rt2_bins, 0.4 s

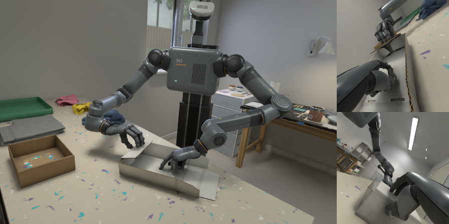R 506 -98 75, -1 69 -73, -3 73 69, 37, tips 17 21 123, 26 74 125, 6 75 124, -15 75 121. L 502 90 0, 9 -15 -98, -47 86 -18, 0, tips 35 -77 94, 30 -110 120, 6 -40 65, -13 -38 60. Base. Camera 1172 295 482, -89 -34 -31, -38 92 7

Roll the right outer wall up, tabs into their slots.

0 128 122 136 162 128 128 115 128 122 128 129 131 128 128 131 128 128 131 128 128 128 128 128 128 128 255 128 128 128 127 130 128 128 128 128 128 128 128 128 128 128
